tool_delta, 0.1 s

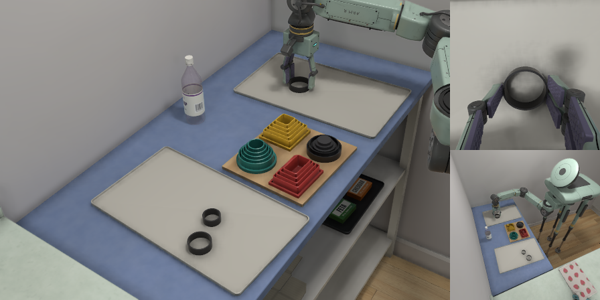R 161 853 1372, 0 100 1, -79 -1 61, 61. Base. Camera 883, -4 62 78, 100 6 0

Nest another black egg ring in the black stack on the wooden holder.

R500500500501500500494 B500500500
